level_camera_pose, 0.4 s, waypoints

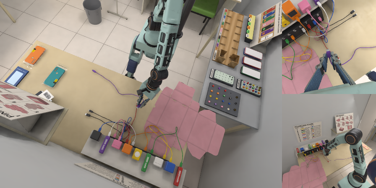R 92 948 321, -24 94 -24, -75 -2 66, 15. Base. Camera 1105, 9 92 38, 100 -10 0
R523737330476594476425498566015 B500500500

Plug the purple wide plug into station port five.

R530744291485594470409499541000
